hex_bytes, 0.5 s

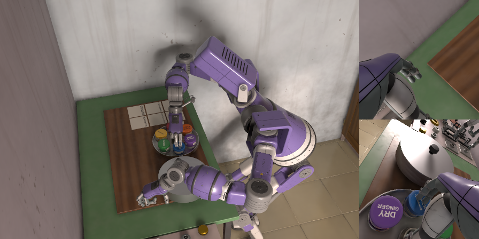R -64 1319 1348, 0 99 14, -7 14 -99, 70, tips 15 4 124, 24 88 125, 6 88 124, -10 40 66. L -160 1279 947, 0 100 0, 100 0 1, 79, tips 15 1 125, 24 -93 126, 6 -94 126, -10 -40 66. Base. Camera 1396, -3 67 75, 100 5 0

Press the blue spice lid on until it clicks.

82B8E15967C980B7FE66E8008338008007ED7FD8017D38088008008028008008008008008002CB800800800800800800800800800800800800800800800
